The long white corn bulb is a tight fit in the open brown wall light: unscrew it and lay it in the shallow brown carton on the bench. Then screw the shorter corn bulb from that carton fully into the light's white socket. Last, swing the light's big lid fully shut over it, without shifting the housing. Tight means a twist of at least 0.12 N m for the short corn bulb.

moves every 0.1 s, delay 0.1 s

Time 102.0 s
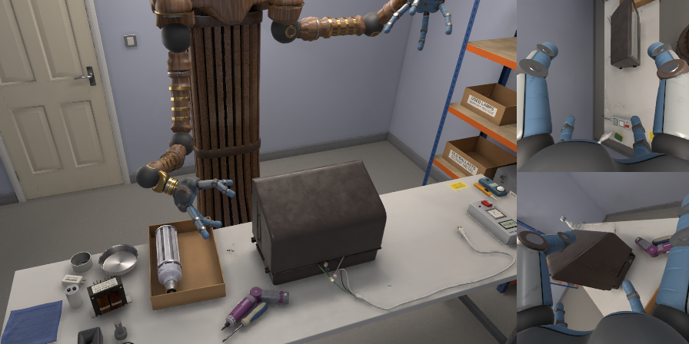C534 R472725523592535481466594509132t500424679i646500658m500575679r354500657e418726637 L650602637468569436418513555195t500610679i610500679m500390679r390500679e637624750

hold
hold
hold
hold
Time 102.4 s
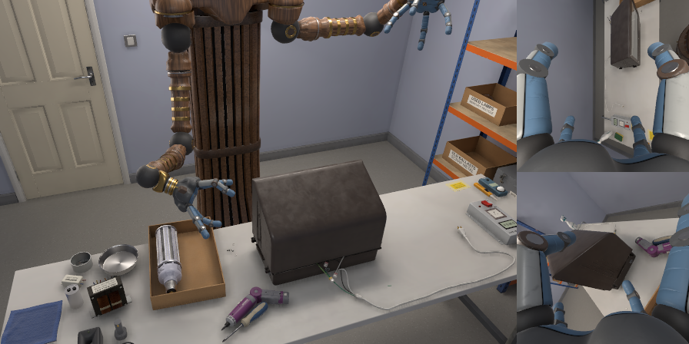C534 R472725523592535481466594509132t500424679i646500658m500575679r354500657e418726637 L650602637468569436418513555195t500610679i610500679m500390679r390500679e637624750

hold
hold
hold
hold
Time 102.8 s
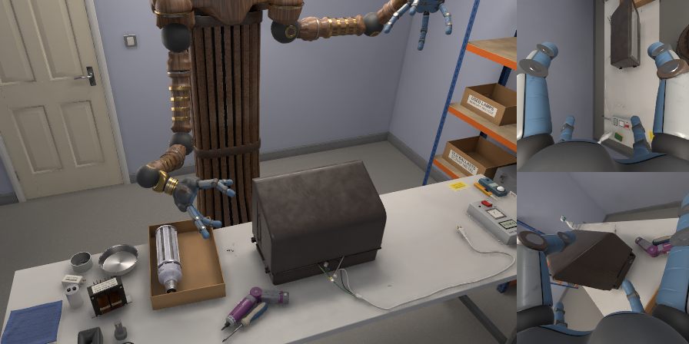C534 R472725523592535481466594509132t500424679i646500658m500575679r354500657e418726637 L650602637468569436418513555195t500610679i610500679m500390679r390500679e637624750

done
